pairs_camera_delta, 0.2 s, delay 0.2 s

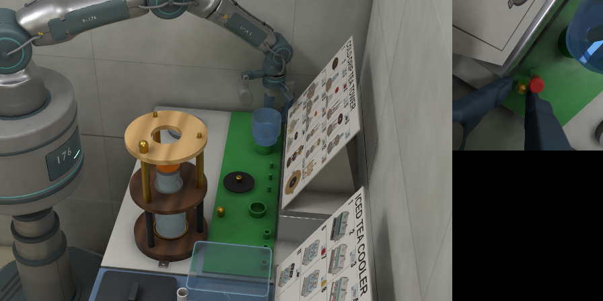R 137 -90 2007, -2 78 62, -97 14 -20, 29. Base. Camera 1213, 2 -78 -63

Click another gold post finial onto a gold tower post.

position x=+0 y=+0 z=+0 grip=-29 | base forward=+0 left=+0 turn_left=+0.0
